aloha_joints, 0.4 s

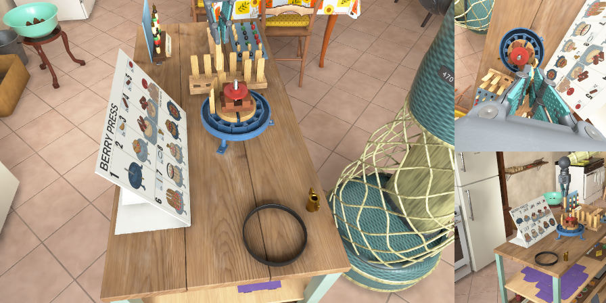R joints 143 40 40 105 -55 -74 -46, 710 -250 340, 0 -1 -100, 100 -3 0, 8. Torso joints 646. Base. Camera 908 414 726, -19 -61 -77, -95 32 -1
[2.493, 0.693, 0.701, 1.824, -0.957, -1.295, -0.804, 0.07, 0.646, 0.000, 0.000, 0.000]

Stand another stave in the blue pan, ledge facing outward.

[2.371, 0.656, 0.751, 1.823, -1.021, -1.220, -1.073, 0.00, 0.646, 0.000, 0.000, 0.000]
